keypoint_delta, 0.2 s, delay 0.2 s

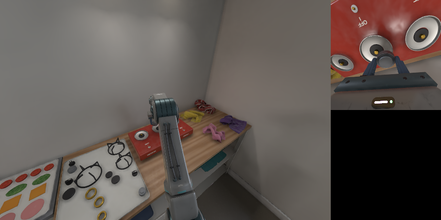R -87 565 742, -5 98 16, -95 0 -31, 52. Base. Camera 711, 0 51 86, 100 0 0

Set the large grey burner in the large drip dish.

R532528514487500496516500506 B500500500
